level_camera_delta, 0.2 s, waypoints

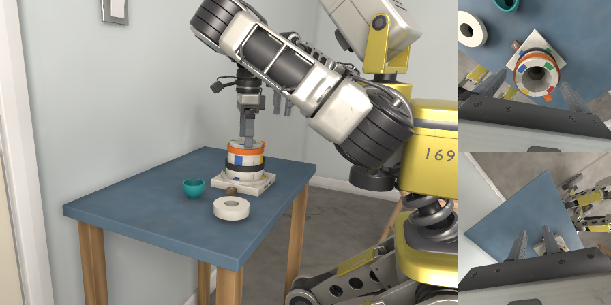R 174 151 1056, 0 100 0, 70 0 -72, 32. L 52 198 874, 1 100 0, -7 0 100, 110. Base. Camera 333, 1 27 96, 100 -4 0

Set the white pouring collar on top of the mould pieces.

R500500500 L493480468500498500496 B500500500
